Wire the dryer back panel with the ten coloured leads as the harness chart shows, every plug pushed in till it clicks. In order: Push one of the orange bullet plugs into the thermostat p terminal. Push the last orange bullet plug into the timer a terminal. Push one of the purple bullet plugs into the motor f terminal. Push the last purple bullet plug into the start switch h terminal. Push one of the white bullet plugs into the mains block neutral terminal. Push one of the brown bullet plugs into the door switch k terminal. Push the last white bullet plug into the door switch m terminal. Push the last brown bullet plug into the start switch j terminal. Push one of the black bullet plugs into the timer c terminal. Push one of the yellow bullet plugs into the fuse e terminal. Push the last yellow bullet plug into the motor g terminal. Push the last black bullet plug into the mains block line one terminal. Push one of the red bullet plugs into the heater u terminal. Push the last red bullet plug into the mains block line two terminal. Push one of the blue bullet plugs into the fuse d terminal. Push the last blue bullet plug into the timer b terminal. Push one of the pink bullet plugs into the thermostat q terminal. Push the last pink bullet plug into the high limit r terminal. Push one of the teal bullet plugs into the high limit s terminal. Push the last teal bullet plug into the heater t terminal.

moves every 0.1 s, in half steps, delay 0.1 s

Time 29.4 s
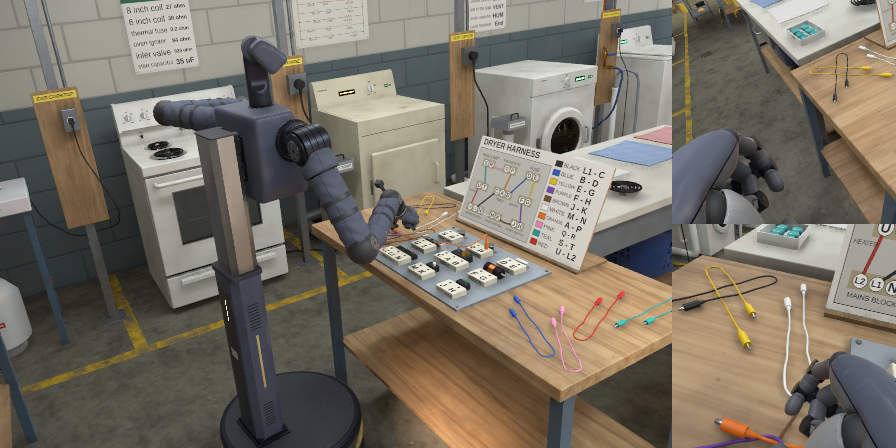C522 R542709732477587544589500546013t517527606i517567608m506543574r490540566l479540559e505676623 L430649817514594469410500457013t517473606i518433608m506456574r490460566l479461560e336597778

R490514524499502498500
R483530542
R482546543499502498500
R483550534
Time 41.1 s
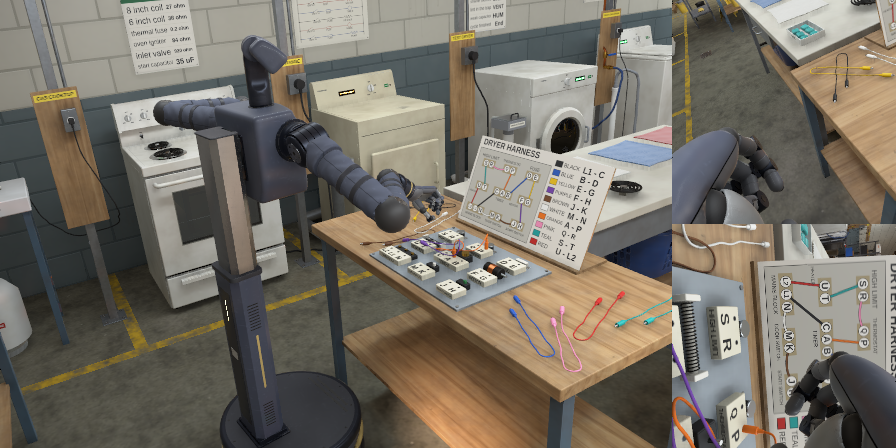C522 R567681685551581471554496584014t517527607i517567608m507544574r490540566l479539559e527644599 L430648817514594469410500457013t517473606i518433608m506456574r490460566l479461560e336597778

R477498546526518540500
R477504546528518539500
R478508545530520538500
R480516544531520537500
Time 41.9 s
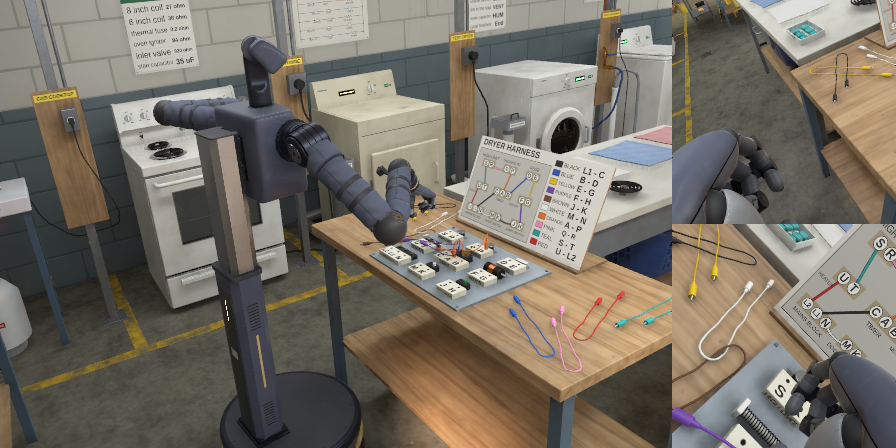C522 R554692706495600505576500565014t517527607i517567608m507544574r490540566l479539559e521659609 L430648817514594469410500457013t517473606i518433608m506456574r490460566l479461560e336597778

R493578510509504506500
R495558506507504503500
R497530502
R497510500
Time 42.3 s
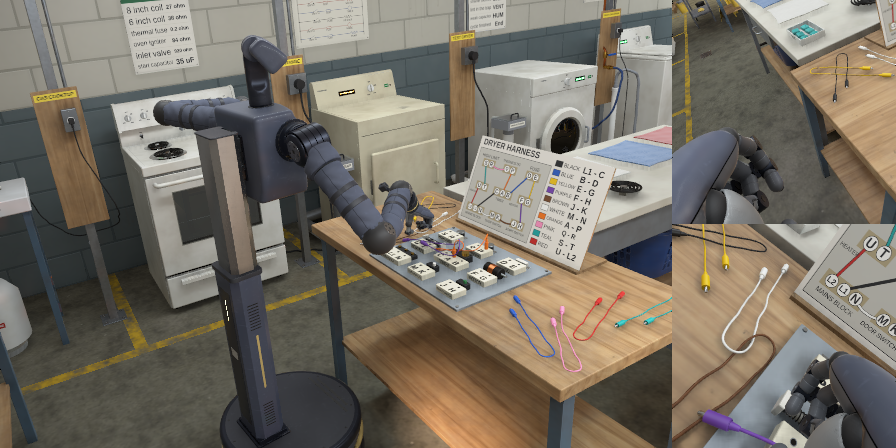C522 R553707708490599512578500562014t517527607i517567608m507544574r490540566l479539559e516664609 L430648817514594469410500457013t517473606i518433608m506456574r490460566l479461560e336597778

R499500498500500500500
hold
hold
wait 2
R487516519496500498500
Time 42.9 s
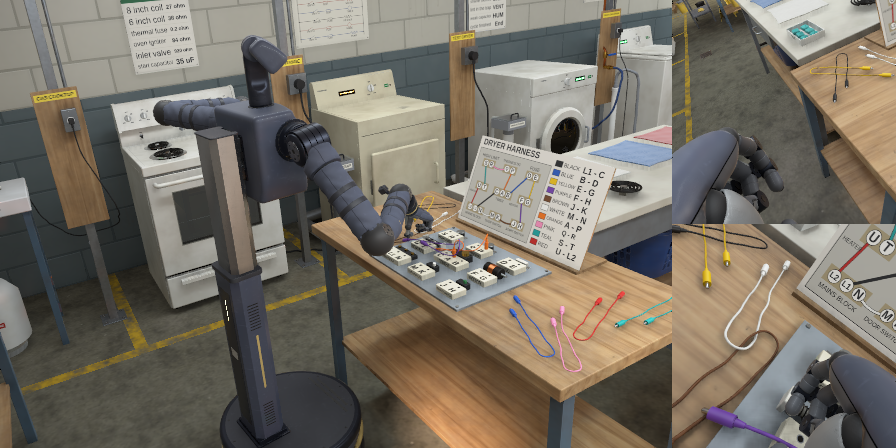C522 R552707708490599512578500562014t517527607i517567608m507544574r490540566l479539559e516664609 L430649817514594469410500457013t517473606i518433608m506456574r490460566l479461560e336597778

R474532539493502493500
R470546541494502495500
R478548531495500496500e485526531
R488532514
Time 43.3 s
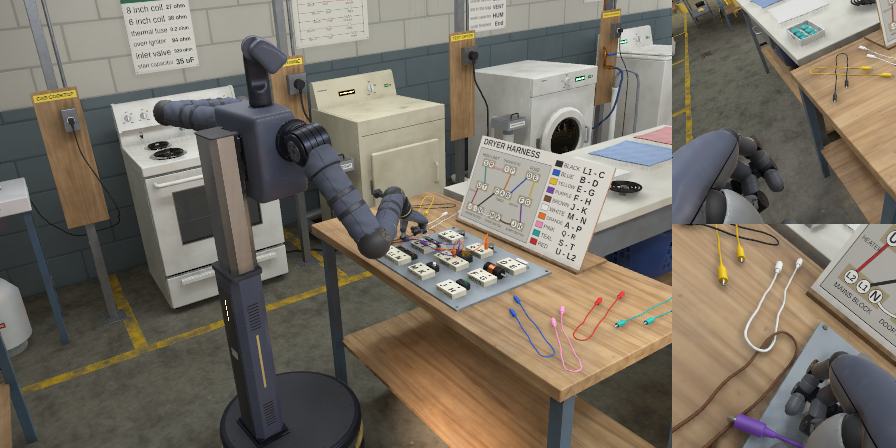C522 R548715715493599508579500562014t517527607i517567608m507544574r490540566l479539559e512671617 L430649817514594469410500457013t517473606i518433608m506456574r490460566l479461560e336597778

R497510502
hold
Rt500503500i500496500
Rt501504500i501495500
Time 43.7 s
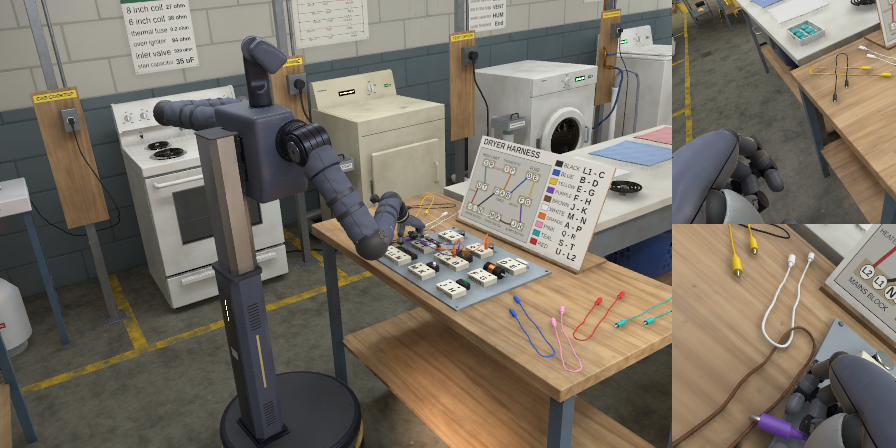C522 R547717716494600507579500562013t517527607i517567608m507544574r490540566l479539559e512671618 L430648817514594469410500457013t517473606i518433608m506456574r490460566l479461560e336597778

Ri501495500
Rt500503500i500495500
Ri500495500
Rt500502500i501495500
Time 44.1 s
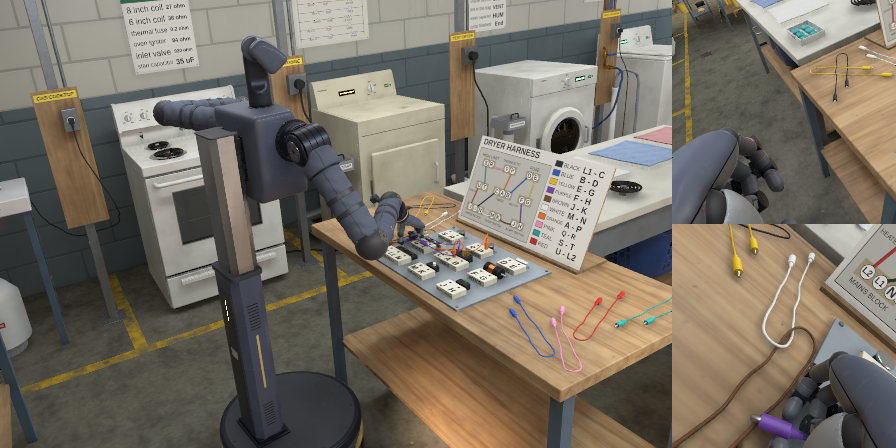C522 R547717716494600507579500562006t518531607i518561608m507544574r490540566l479539559e512671618 L430649817514594469410500457013t517473606i518433608m506456574r490460566l479461560e336597778

Rt500503500i501495500
Rt500503500i500495500
Rt500501499i500499499
R500502500t501504497i501496497m500500498r500500498l500500499
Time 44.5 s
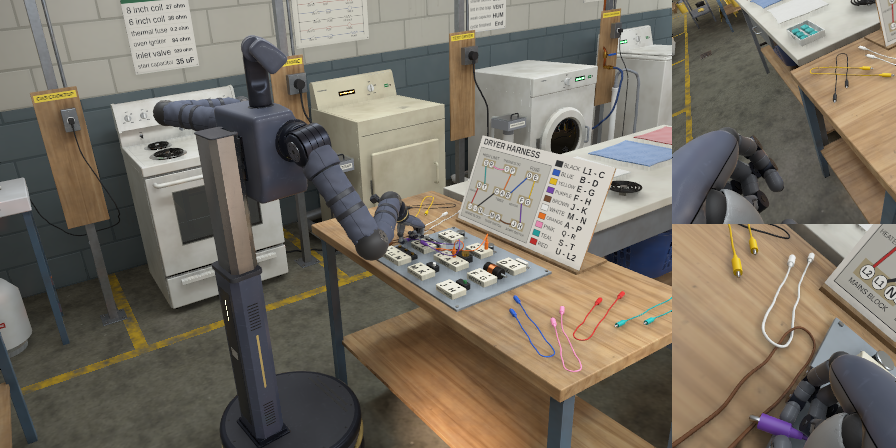C522 R547717716494600507579500562002t517533607i518557609m507544574r490540566l479539559e512671618 L430649817514594469410500457013t517473606i518433608m506456574r490460566l479461560e336597778

Rt501507495i501493495m500500497r500500497l500500497
Rt501507496i501493496m500500497
Rt501508497i502492496m500500497r500500497l501500498
Rm500500497r500500497l501501498
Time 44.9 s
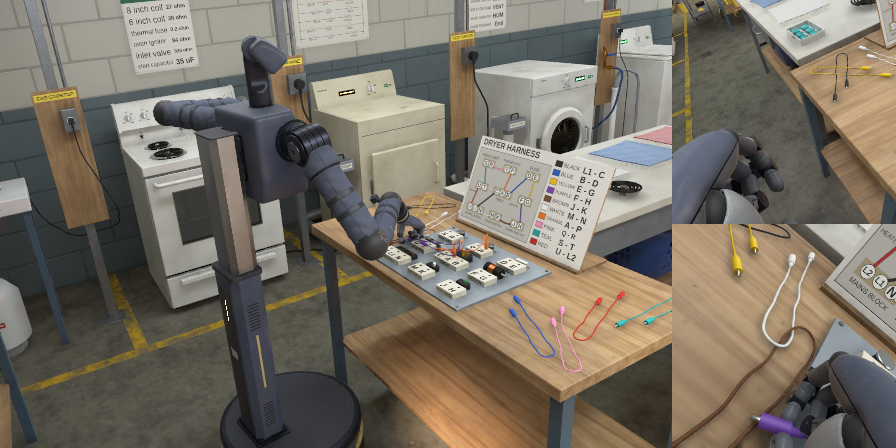C522 R547718716494600507579500562001t518535605i519557607m507544571r490540563l479540556e512671618 L430649817514594469410500457013t517473606i518433608m506456574r490460566l479461560e336597778

Rm500500497l501501498
Rm500500497r500500497l500500498
Rm500500497l500500498
R500496500t501510495i501490494m500500497r500501497l500500498
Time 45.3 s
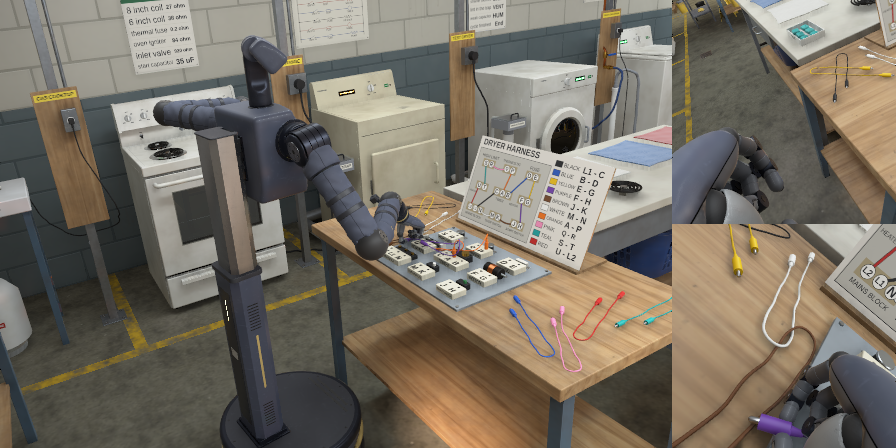C522 R547718716494600507579500562001t518534606i520556607m507544567r490540560l479540554e512671618 L430649817514594469410500457013t517473606i518433608m506456574r490460566l479461560e336597778

R500474500499500498500t502517491i502484490
R504448495494496495500t503521487i503480486m500501498l500501499
R518426474487490489500m500501498r499501499
R534414451483484483500t504521487i504480486r499501499l500501499
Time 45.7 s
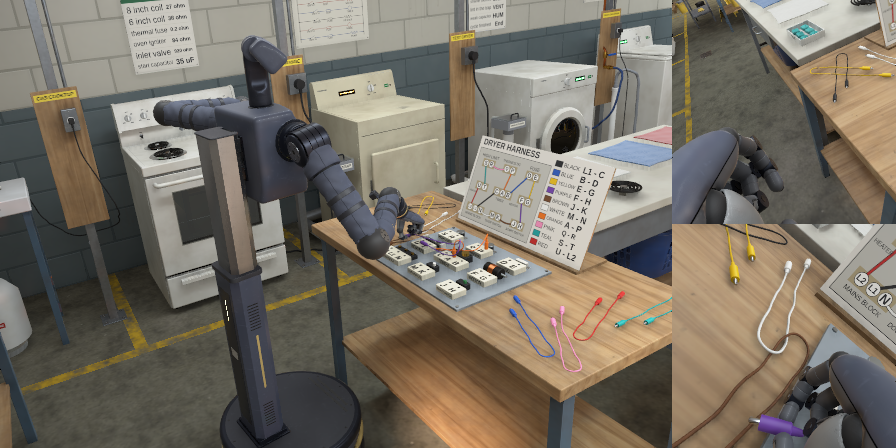C522 R547710715497600504577500564000t517535605i519555607m507545564r490541558l479541552e516668617 L430649817514594469410500457013t517473606i518433608m506456574r490460566l479461560e336597778

R543416437479482478500
R547424429478482476500r500501499
R551432424477480475500
R554444417476478473500
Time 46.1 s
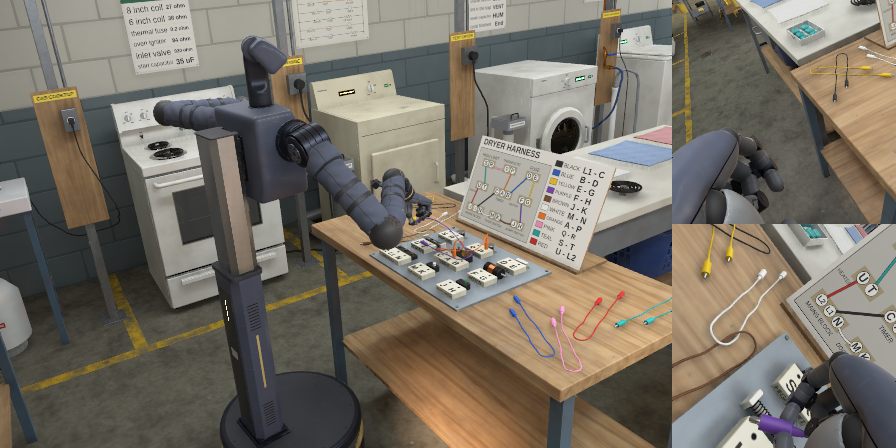C522 R558692700515598489568498574000t517535605i519556607m507545563r490542557l478542551e524654606 L430649817514594469410500457013t517473606i518433608m506456574r490460566l479461560e336597778

R557462412478478469500
R559480408478476466500e499398420
R561492404479476464500
R562498401480478462500
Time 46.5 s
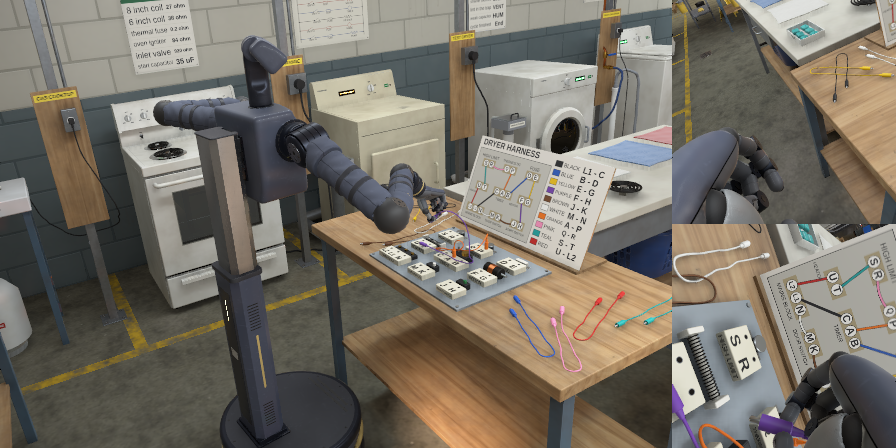C522 R572685680541589478553497585000t517536605i519556607m507545563r490542556l478542551e525632589 L430649817514594469410500457013t517473606i518433608m506456574r490460566l479461560e336597778

R564502400482478461500
R563504403485478462500
R558510409486478463500
R554520414490478465500
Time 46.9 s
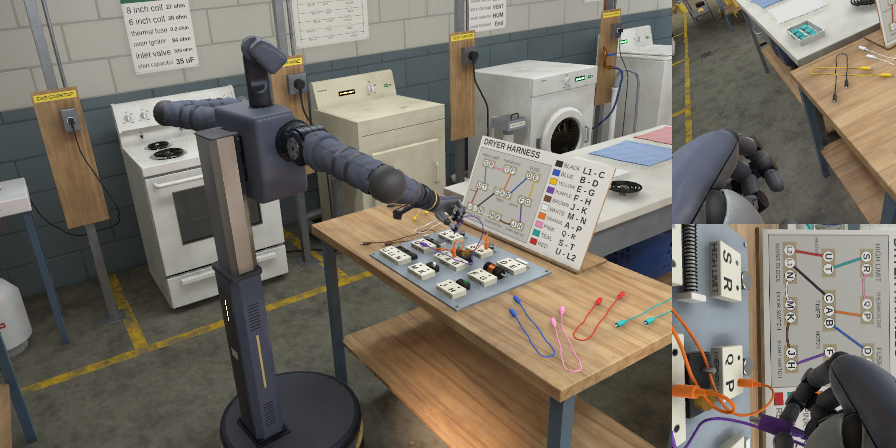C522 R587684658568569477537495593000t517536605i519556607m507545563r490542556l478542551e524607581 L430648817515594469410500457013t517473606i518433608m506456574r490460566l479461560e336597778

R550534422491480467500
R544550431492482469500
R529556455496486474500
R509556481498490484500
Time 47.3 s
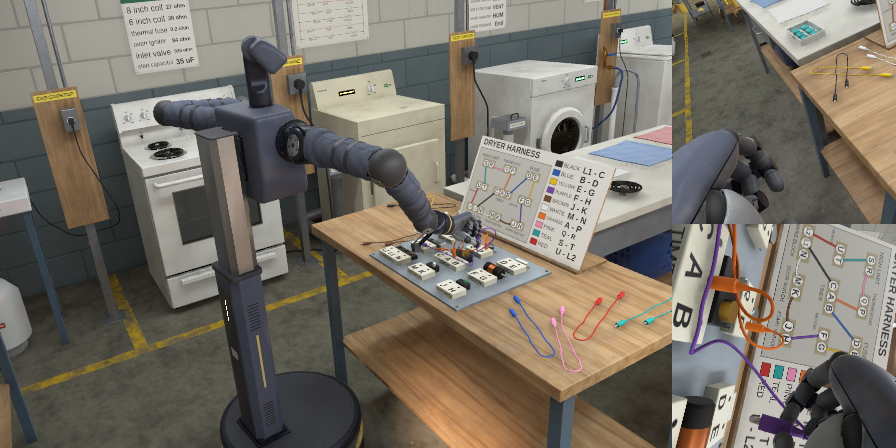C522 R598692642585550484521494598000t517536605i519556607m507545563r490542556l478542551e522611581 L430649817514594469410500457013t517473606i518433608m506456574r490460566l479461560e336597778

R499538498
hold
R501500502499500498500
hold
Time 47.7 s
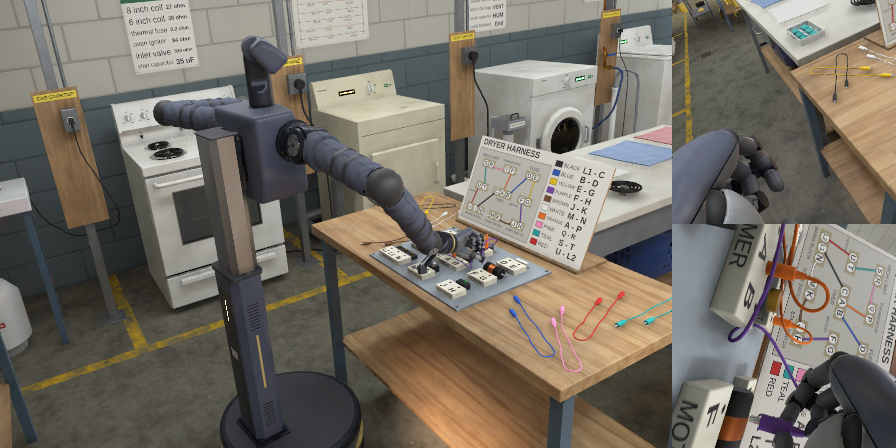C522 R598699641588546487518494598000t517536605i519556607m507545563r490542556l478542551e521617581 L430648817514594469410500457013t517473606i518433608m506456574r490460566l479461560e336597778

hold
R500500500
R496506501t504522486i505479484r500501499
R493514500i505478484
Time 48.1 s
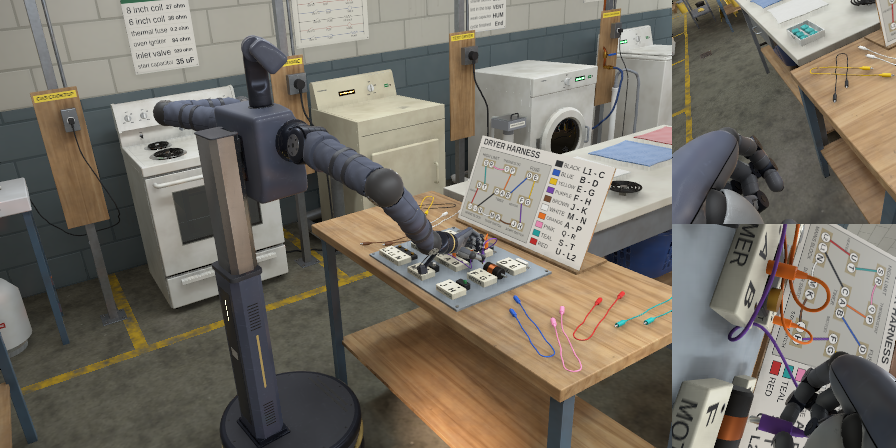C522 R598699641588545487518494598000t517536605i519556607m507545563r490543556l478542551e521618581 L430648817514594469410500457013t517473606i518433608m506456574r490460566l479461560e336597778

R494520499
R497520500
R499512498
hold
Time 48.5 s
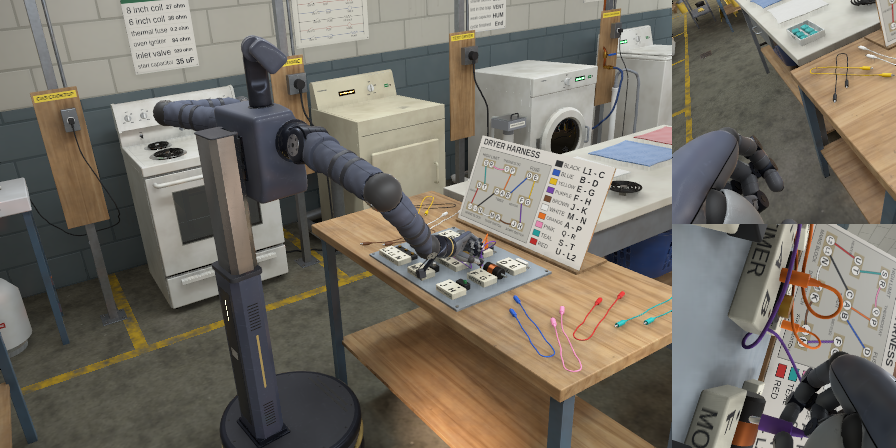C522 R597703641588545487518494598000t518535605i519555607m507545563r490543556l478542551e520621581 L430649817514594469410500457013t517473606i518433608m506456574r490460566l479461560e336597778

hold
hold
R501500502500502500500
hold
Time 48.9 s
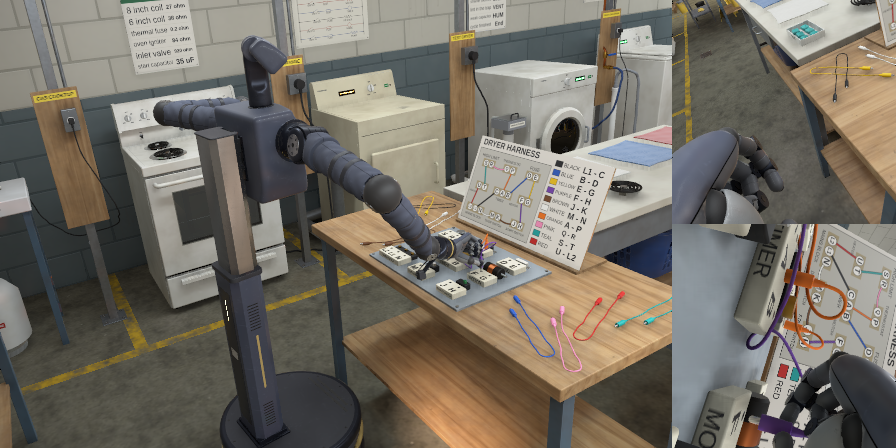C522 R597703641588545486519494598000t518535605i519555607m507545563r490543556l478542551e520622581 L430649817514594469410500457013t517473606i518433608m506456574r490460566l479461560e336597778

R503502500
R503504500
R500506500
R500506500
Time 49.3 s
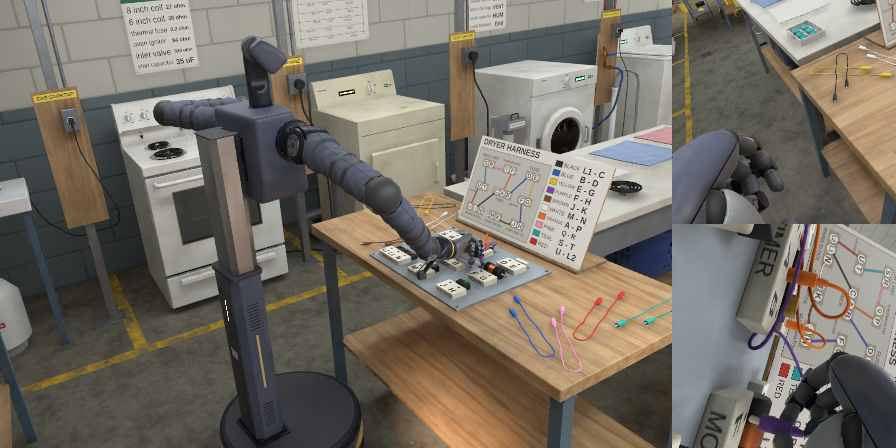C522 R598704641588545486519494598000t518535605i519555607m507545563r490543556l478542551e519623581 L430648817514594469410500457013t517473606i518433608m506456574r490460566l479461560e336597778

R500508500
R500508500
R497506500
R496508498
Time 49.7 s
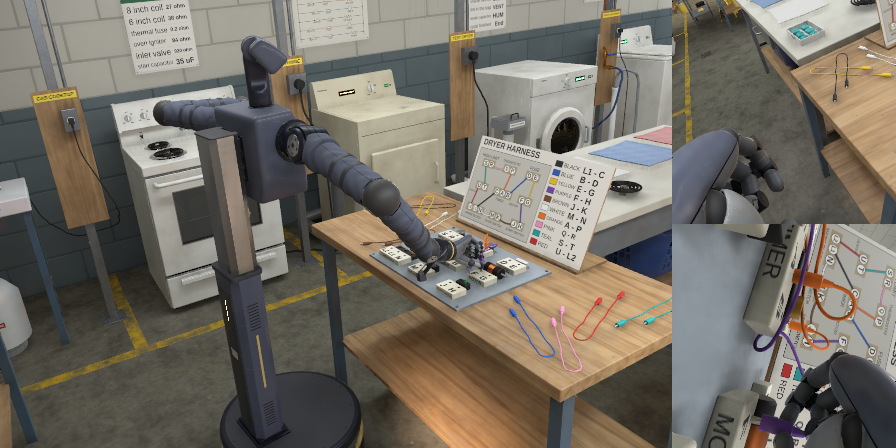C522 R598705641588545486519494598000t517536605i519555607m507545563r490543556l478542551e519624581 L430648817514594469410500457013t517473606i518433608m506456574r490460566l479461560e336597778

R498510497
R498512497
R498512497
R498514497
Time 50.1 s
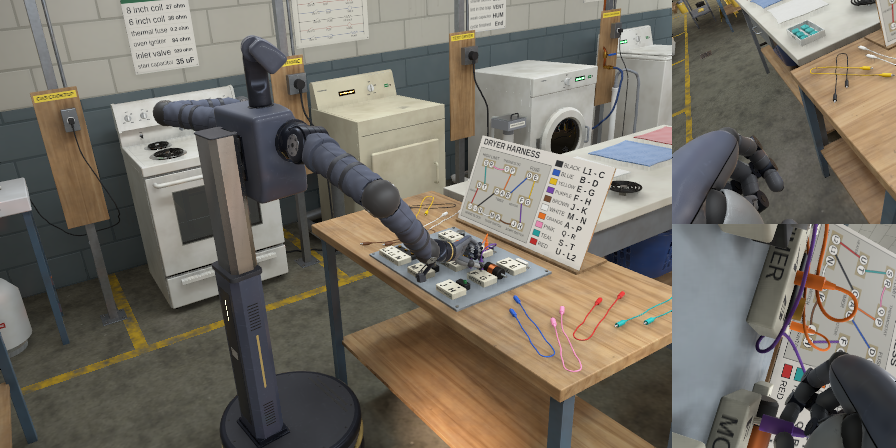C522 R597706641588545486519494598000t517536605i519555607m507545563r490543556l478542551e519625581 L430649817515594469410500457013t517473606i518433608m506456574r490460566l479461560e336597778

R499516496
R499518496
R498520497
R496522495
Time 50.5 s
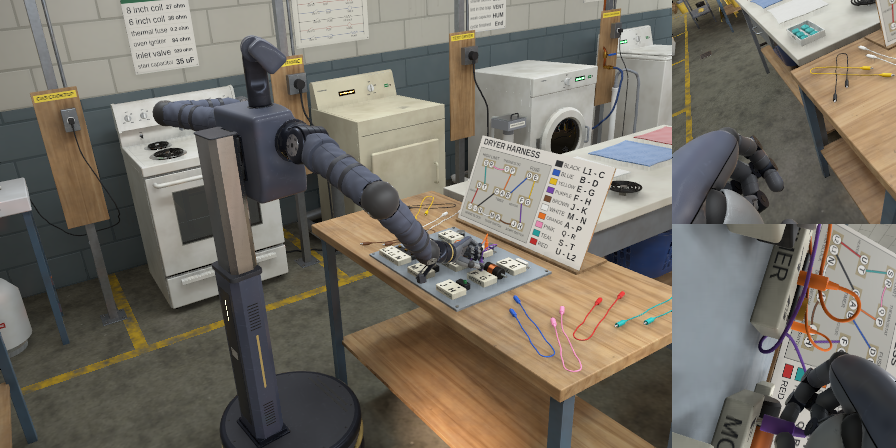C522 R597706642588545486519493598000t516536605i519556607m507545563r490543556l478542551e518626581 L429649817515594469410500457013t517473606i518433608m506456574r490460566l479461560e336597778

R498524494
R498526494
hold
Rt506522488i505478483
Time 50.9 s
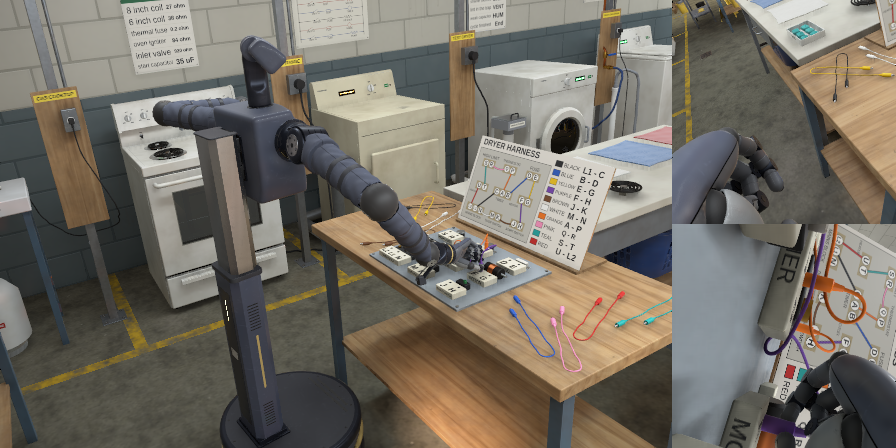C522 R597707641588544486519493598000t516536605i519556607m507545563r490543556l478542551e518627581 L429649817515594469410500457013t517473606i518433608m506456574r490460566l479461560e336597778

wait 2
R499512498t503512495i502487493
R500506500t500500499i500499500
R500502500t500499500i500501500
Rt500498500i499502500
